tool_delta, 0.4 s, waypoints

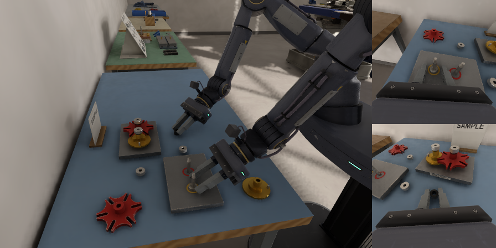R -19 441 662, -67 54 -50, -60 0 80, 21. L 39 428 402, -80 54 -25, -30 0 95, 36. Camera 465, 1 53 85, 100 -2 0

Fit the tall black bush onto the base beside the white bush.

R565409509517500489479 L467483395540498474500
